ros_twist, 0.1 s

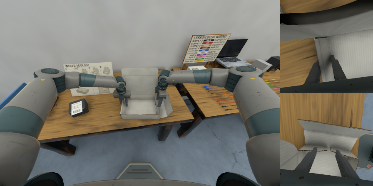R 607 -153 81, 0 1 -100, -100 -2 0, 63. L 620 135 22, 0 -1 -100, 0 -100 1, 29. Base. Head 0 47. Camera 135 0 698, 68 0 -73, 0 -100 0

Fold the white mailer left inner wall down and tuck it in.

right_twist: {linear: {x: 0.000, y: 0.000, z: 0.000}, angular: {x: 0.00, y: 0.00, z: 0.00}}
right_gripper: {position: 0.064}
left_twist: {linear: {x: 0.000, y: -0.001, z: 0.004}, angular: {x: 0.00, y: 0.00, z: 0.00}}
left_gripper: {position: 0.020}
cmd_vel: {linear: {x: 0.000, y: 0.000}, angular: {z: 0.00}}
head: {pan: 0.00, tilt: 0.00}
